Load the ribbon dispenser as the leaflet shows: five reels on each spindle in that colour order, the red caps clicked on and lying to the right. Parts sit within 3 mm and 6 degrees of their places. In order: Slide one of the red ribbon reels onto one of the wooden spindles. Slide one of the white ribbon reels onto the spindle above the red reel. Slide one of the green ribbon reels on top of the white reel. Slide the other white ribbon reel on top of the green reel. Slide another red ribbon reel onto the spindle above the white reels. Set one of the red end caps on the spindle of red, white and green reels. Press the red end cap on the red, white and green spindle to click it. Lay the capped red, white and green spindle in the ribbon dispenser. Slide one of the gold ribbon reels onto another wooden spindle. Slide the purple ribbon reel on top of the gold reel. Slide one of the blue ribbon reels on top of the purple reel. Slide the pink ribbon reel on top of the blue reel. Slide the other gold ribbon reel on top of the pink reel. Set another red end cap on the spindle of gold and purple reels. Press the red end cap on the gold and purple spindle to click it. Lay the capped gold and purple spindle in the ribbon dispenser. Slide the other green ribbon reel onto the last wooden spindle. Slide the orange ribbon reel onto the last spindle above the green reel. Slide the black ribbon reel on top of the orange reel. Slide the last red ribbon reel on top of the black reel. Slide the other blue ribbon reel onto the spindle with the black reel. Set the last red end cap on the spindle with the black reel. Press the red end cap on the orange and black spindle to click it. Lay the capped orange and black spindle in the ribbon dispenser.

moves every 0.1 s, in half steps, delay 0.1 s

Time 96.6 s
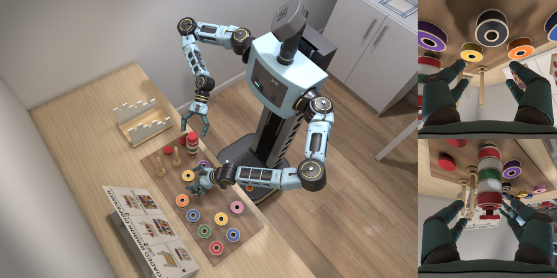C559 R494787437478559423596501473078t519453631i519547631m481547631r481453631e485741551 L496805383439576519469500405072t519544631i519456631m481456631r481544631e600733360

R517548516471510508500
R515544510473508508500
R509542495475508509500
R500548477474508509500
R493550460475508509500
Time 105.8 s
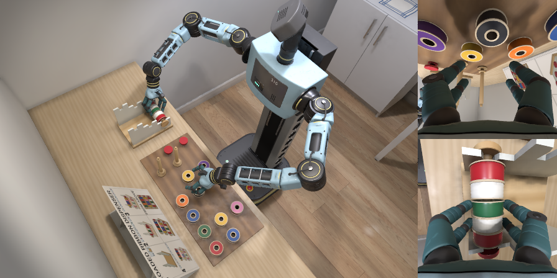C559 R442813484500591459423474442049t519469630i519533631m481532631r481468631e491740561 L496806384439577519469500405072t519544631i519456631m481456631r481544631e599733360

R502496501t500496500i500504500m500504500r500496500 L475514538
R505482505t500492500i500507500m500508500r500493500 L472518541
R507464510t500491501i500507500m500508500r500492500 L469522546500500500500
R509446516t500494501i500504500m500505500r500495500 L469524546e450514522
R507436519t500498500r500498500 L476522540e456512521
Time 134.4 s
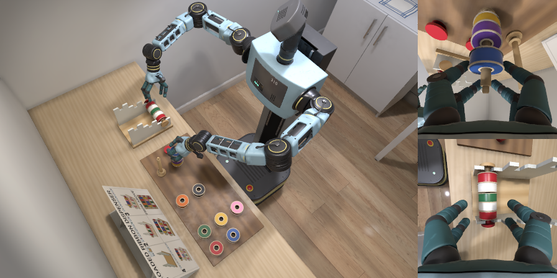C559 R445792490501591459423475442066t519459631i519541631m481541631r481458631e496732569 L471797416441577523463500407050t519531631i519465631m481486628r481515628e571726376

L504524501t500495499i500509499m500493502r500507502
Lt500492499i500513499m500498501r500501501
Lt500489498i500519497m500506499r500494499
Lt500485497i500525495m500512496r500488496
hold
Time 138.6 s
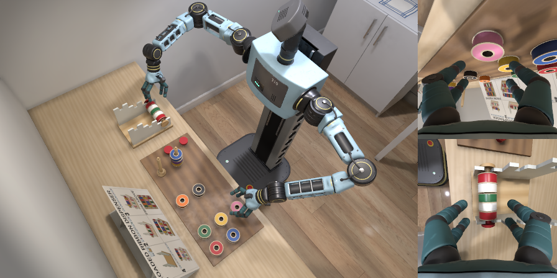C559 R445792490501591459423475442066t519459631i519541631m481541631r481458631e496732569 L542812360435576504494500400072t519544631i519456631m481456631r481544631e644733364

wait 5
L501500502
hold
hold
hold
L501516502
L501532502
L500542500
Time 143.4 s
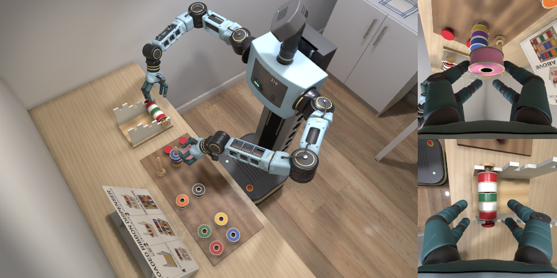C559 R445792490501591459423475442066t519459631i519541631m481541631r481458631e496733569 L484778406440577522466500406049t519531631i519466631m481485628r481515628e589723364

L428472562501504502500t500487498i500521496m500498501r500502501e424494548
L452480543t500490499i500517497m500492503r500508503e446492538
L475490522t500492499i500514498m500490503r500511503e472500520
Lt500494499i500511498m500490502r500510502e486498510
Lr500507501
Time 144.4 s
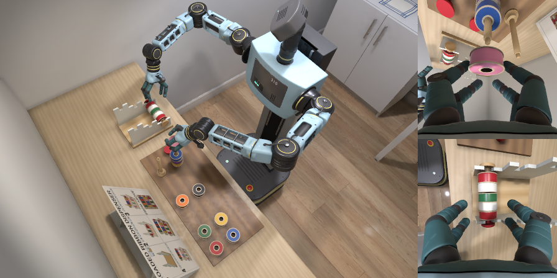C559 R445792490501591459423475442066t519459631i519541631m481541631r481458631e496732569 L471774416440577523464500407050t519531631i519466631m481484628r481517628e574721373

Lt500487497i500523495m500498501r500502501
Lt500490499i500518497m500490504r500510504
Lt500492499i500515497m500487504r500513504
Lt500494499i500512498m500488503r500512503
Lt500494499i500511498m500491502r500509502
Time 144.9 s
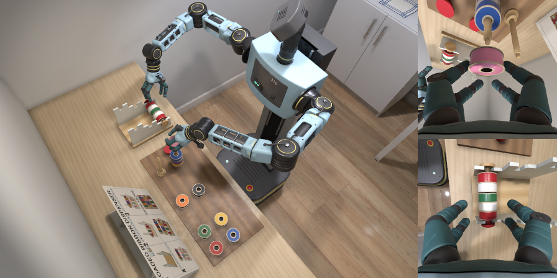C559 R445792490501591459423475442066t519459631i519541631m481541631r481458631e496732569 L471774416440577523464500407050t519532631i519465631m481483628r481518629e574721373

L504498499t500491499i500515498m500498501r500502501
L506498498t500487498i500521496m500507499r500494499
Lt500481496i500529492m500516495r500484495
Lt500481495i500531491m500515494r500484494
Lt500484496i500527493m500507497r500492497
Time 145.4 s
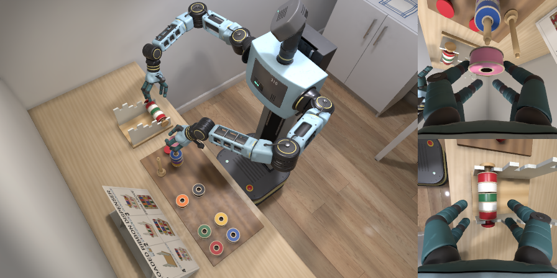C559 R445792490501591459423475442066t519459631i519541631m481541631r481458631e496732569 L472774416440577523464500407050t519531631i519465631m481484629r481517629e575721373

Lt500488497i500521495m500496501r500504501
Lt500491498i500517497m500489504r500511504
L504502499t500494499i500513498m500486504r500514504
L502516499i500511498m500488503r500512503
L501532498t500492499i500514498m500495501r500505501
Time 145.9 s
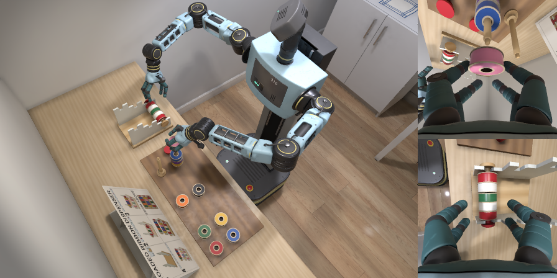C559 R445792490501591459423475442066t519459631i519541631m481541631r481458631e496732569 L472774416440577523464500407050t519532631i519465631m481481629r481519629e575721373

L501540498t500488498i500520496m500505499r500496499
L504544499t500482496i500528493m500514496r500486496
L504542499t500479495i500534490m500519493r500481493
L504544499t500480495i500531491m500513495r500487495
L504552499t500484496i500526493m500502499r500498499
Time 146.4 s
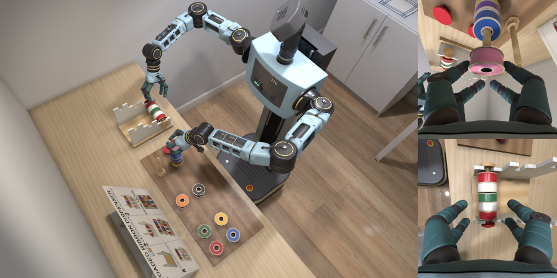C559 R445792490501591459423475442066t519459631i519541631m481541631r481458631e496732569 L471781416440577523464500407049t519531631i519466631m481489627r481512627e574725373

L502562499t500488498i500521496m500491504r500509504
L504566501t500491499i500517497m500488505r500512505
L504558501t500493499i500514498m500487504r500513504
L504538501t500494500i500511499m500489503r500511503
Lt500493499i500512498m500494501r500506501
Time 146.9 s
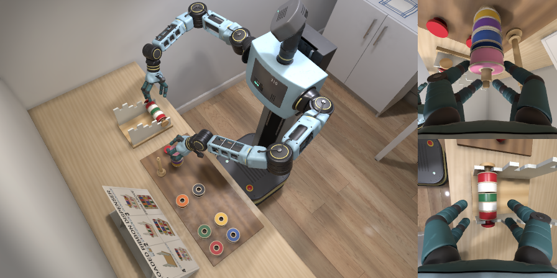C559 R445792490501591459423475442066t519459631i519541631m481541631r481458631e496732569 L471794416440577523464500407050t519532631i519466631m481482629r481519629e573731374

Lt500490499i500517497m500501500r500499500
Lt500485497i500523495m500509497r500491497
Lt500482495i500528492m500514495r500486495
Lt500483496i500527493m500511496r500489496
Lt500492499i500514498m500501500r500499500
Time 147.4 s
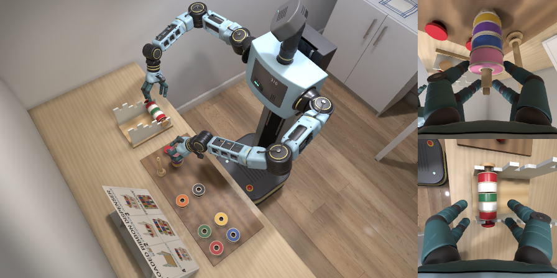C559 R445792490501591459423475442066t519459631i519541631m481541631r481458631e496732569 L472796416440577523464500407049t519531631i519466631m481487627r481514627e572732374

Lt500501501i500501500m500492503r500508503
Lt500503500i500498500m500489503r500511503
Lt500505500i500496500m500489502r500511502
Lt500510500i500490500m500479502r500520502
Lt500514499i500485499m500477502r500522502
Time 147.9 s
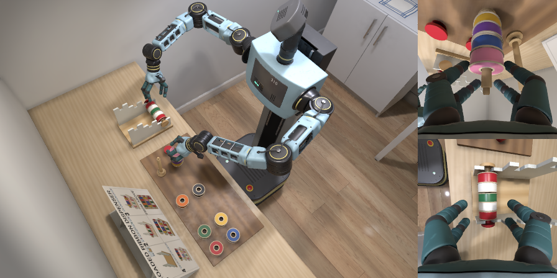C559 R445792490501591459423475442066t519459631i519541631m481541631r481458631e496732569 L471796416440577523464500407056t519535631i519463631m481479629r481521629e572732374

Lt500508500i500491500m500480502r500519502
Li500499500r500512501
Lt500499500i500503500m500494500r500506500
hold
hold
L502498499r500501500
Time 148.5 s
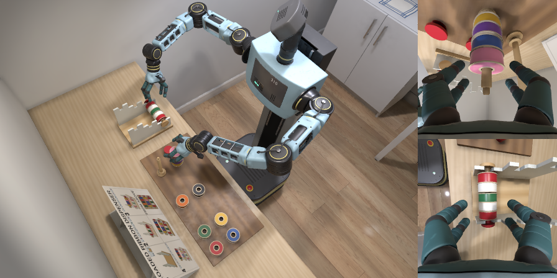C559 R445792490501591459423475442066t519459631i519541631m481541631r481458631e496732569 L472796416440577523464500407073t519544631i519455631m481457631r481543631e572732374

L517496493
L541492482500498500500
L570486462500496500500
L594484443500492500500e583476448
L605484421500490500500e601476445
L605486406500488500500
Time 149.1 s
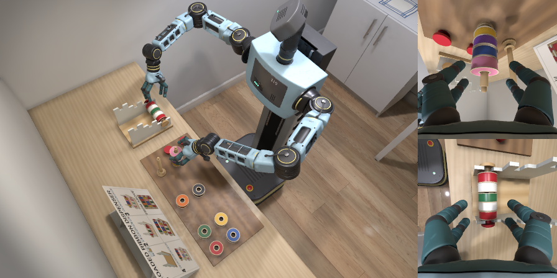C559 R445792490501591459423475442066t519459631i519541631m481541631r481458631e496732569 L480794411439577522466500406073t519544631i519455631m481456631r481544631e581729368

L592490399499486498500
L580494399501484498500
L562498408501486498500
L546500425500490500500
L539502431500490500500e550496492
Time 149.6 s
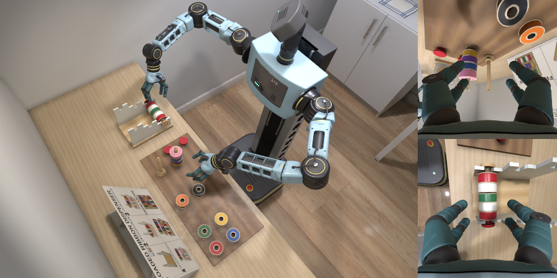C559 R445792490501591459423475442066t519459631i519541631m481541631r481458631e496733569 L498792391438577516476500403073t519544631i519455631m481456631r481544631e602727360

L541506424500490500500
L549512409500486500500
L558524395500484500500
L564538389500486500500
L568552388500490500500
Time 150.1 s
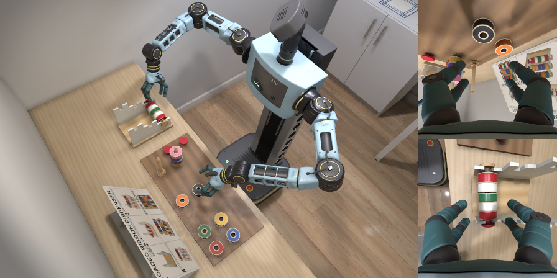C559 R445792490501591459423475442066t519459631i519541631m481541631r481458631e496733569 L507794374436576511484500401073t519544631i519455631m481456631r481544631e614728358

L569562391
L569570398499494498500
L561570414
L550562434
L535544455498498501500e507514502
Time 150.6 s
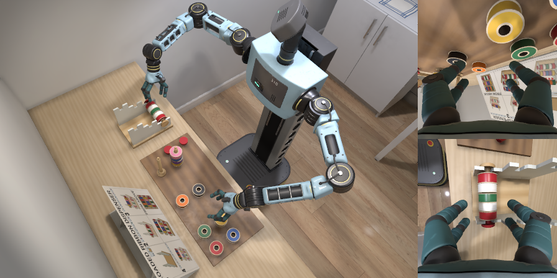C559 R445792490501591459423475442066t519459631i519541631m481541631r481458631e496733569 L520807352436577508489501401073t519544631i519455631m481456631r481544631e624734359

Le500502500
L509508489498498501500
hold
hold
hold
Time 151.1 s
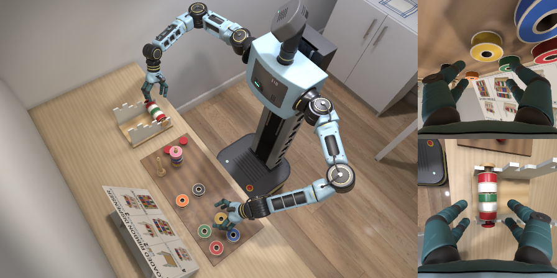C559 R445792490501591459423475442066t519459631i519541631m481541631r481458631e496733569 L524813346436577506490500401073t519544631i519455631m481456631r481544631e626735359

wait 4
L501500504
hold
hold
L501498502
hold
hold
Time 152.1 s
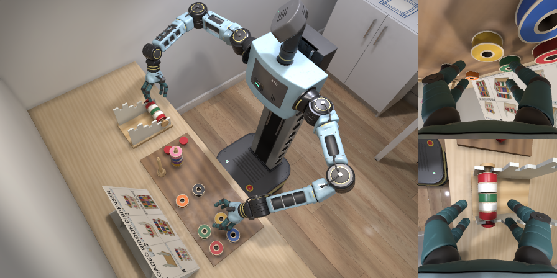C559 R445792490501591459423475442066t519459631i519541631m481541631r481458631e496733569 L524813346436577506490500400073t519544631i519455631m481456631r481544631e625735359

hold
L502516501
L502532501
L502542501
L502538499
L501526502
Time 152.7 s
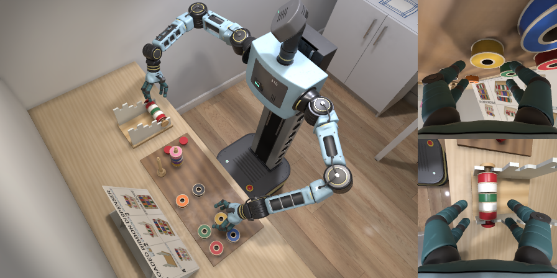C559 R445792490501591459423475442066t519459631i519541631m481541631r481458631e496733569 L524817346436577506490500401073t519544631i519455631m481456631r481544631e624737359

hold
L502504501
hold
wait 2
Lt500488500i500512500m500512500r500488500
hold
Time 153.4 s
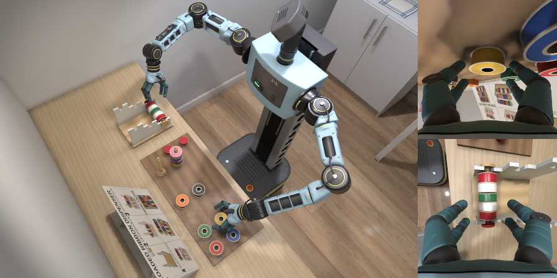C559 R445792490501591459423475442066t519459631i519541631m481541631r481458631e496733569 L524820347436577506490500400073t519544631i519455631m481456631r481544631e623738359

Lt500488500i500512500m500512500r500488500
Lt500499500i500502500m500501500r500498500
Lt500494499i500510499m500509499r500491499
Lt500485497i500523495m500521495r500479495
Lt500477493i500534489m500533489r500468489
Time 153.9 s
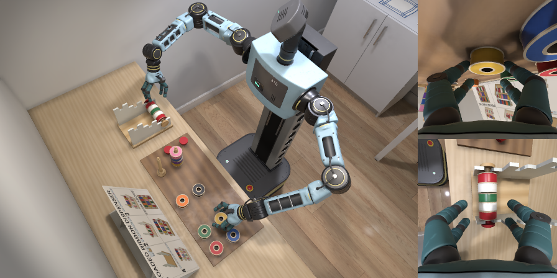C559 R445792490501591459423475442066t519459631i519541631m481541631r481458631e496733569 L524820347436577506490500400052t519534631i519465631m481469631r481530631e623738359

Lt500478494m500526490r500474490
L499484504500502500500t500475493i500536487m500518492r500482492
L494460510500504500500t500481496i500530492m500501501r500499501
L482434526500506500500t500485498i500524495m500494504r500506504
L465418547500508500500t500488499i500519497m500490505r500510505
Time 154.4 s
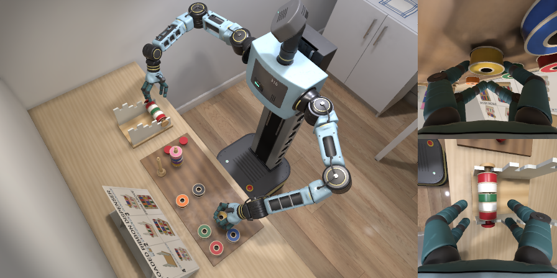C559 R445792490501591459423475442066t519459631i519541631m481541631r481458631e496733569 L523818347436577507489500401048t519531630i519466631m481494624r481506624e623737359

L448412568500510500500t500491499i500515497m500488504r500512504
L438416584500514500500t500493499i500513498m500489503r500511503
L434422589500514500500t500494499i500511498m500490502r500510502
L431430594500514500500t500493499i500512498m500495501r500505501
L435440589501512502500t500490499i500518497m500502500r500498500
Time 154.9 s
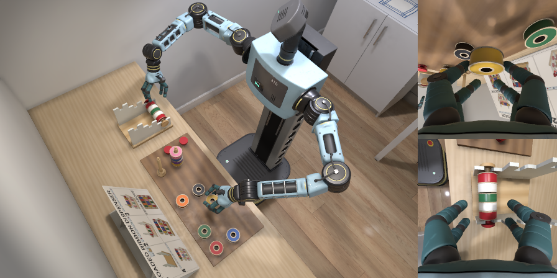C559 R445792490501591459423475442066t519459631i519541631m481541631r481458631e496733569 L512800362437577512481500402051t519532631i519465631m481479629r481521629e620731358

L445452578501510502500t500485497i500525494m500511497r500490497
L454462565500508500500t500482496i500529492m500515495r500485495e449478504
L461468554500506500500t500483496i500527493m500511496r500489496
L460468559500506500500t500486497i500523495m500502499r500498499
L449462570501508502500t500489498i500518497m500493503r500507503
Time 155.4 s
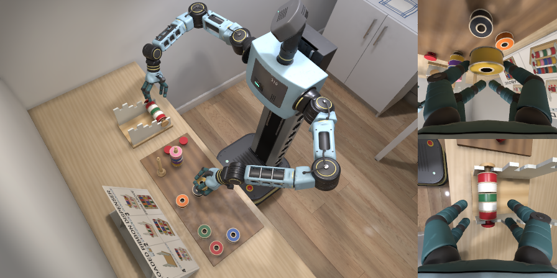C559 R445792490501591459423475442066t519459631i519541631m481541631r481458631e496733569 L502792376438577515475500403049t519531631i519466631m481490626r481510626e609727359

L439454586501512502500t500491499i500515498m500489504r500511504
L431450596501514502500t500493499i500512498m500489503r500511503
L427448601500514500500t500494499i500511498m500491502r500509502
L425448604500510500500t500493499i500512498m500496501r500504501e405472539
L425452604t500490498i500518497m500502499r500497499
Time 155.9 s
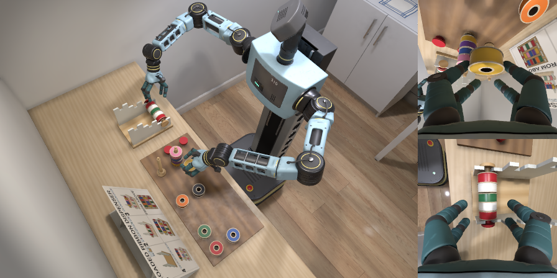C559 R445792490501591459423475442066t519459631i519541631m481541631r481458631e496733569 L487782395440577521467500406051t519532631i519465631m481479629r481521630e595723362

L427456601501504502500t500485497i500524495m500510497r500490497
L434462591501504502500t500483496i500527493m500513495r500487495
L448472575501504502500m500510497r500490497
L465482551t500486497i500523495m500503499r500498499
L483490528t500489498i500519496m500495502r500505502
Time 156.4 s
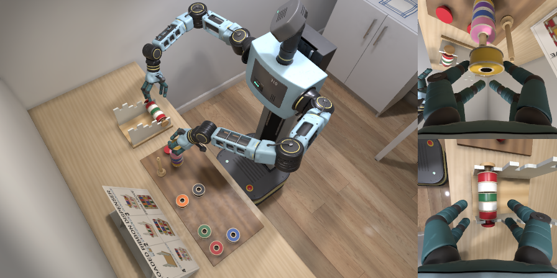C559 R444792490501591459423475442066t519459631i519541631m481541631r481458631e496733569 L473774414441577523464500407049t519531631i519466631m481490626r481511626e577719372

Lt500491498i500515497m500491503r500509503
Lt500493499i500513498m500489503r500510503
Lt500494499i500512498r500508502
Lt500491499i500515498m500498501r500502501
Lt500488498i500521496m500505499r500495499
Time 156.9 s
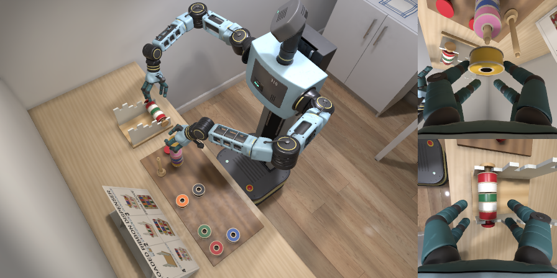C559 R445792490501591459423475442066t519459631i519541631m481541631r481458631e496733569 L471774416440577523464500407050t519532631i519465631m481480629r481520629e574718374

Lt500483496i500527493m500513496r500488496
Li500528493r500488496
Lt500485497i500525494m500506498r500494498
Lt500488498i500521496m500498501r500502501
Lt500491499i500517497m500491503r500508503
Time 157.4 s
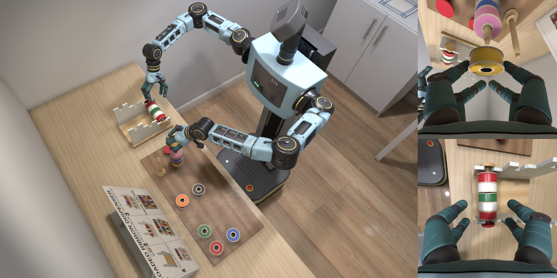C559 R445792490501591459423475442066t519459631i519541631m481541631r481458631e496733569 L471774416440577523464500407049t519531631i519466631m481490626r481510626e574719374

Lt500493499i500514498m500489503r500511503
Lt500494500i500511499m500489503r500511503
Lt500493499i500512498m500494501r500507501
L506500498t500490498i500517497m500501500r500499500
Lt500485497i500523495m500509497r500491497
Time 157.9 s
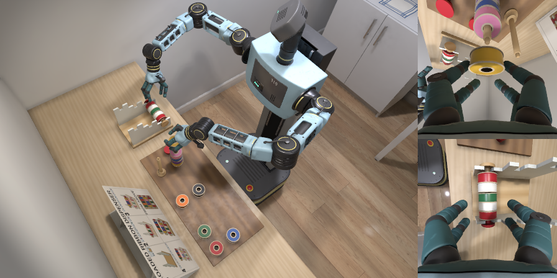C559 R445792490501591459423475442066t519459631i519541631m481541631r481458631e496733569 L471774416440577523464500407051t519532631i519465631m481479629r481522630e574719374

Lt500482496i500528493m500514496r500486496
L504498499t500483496m500511496
Lt500486497i500524495m500504499r500496499
Lt500489498i500519496m500495502r500505502
L502500499t500493499i500514498m500489504r500511504
